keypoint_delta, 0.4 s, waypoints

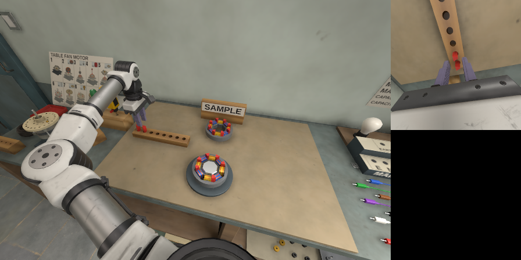R -238 448 548, 0 100 0, -25 0 -97, 30. Base. Head 14 43. Camera 552, 0 68 74, 100 0 0

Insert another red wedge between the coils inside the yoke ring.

R501520501498499500498499500 B500500500 E500500
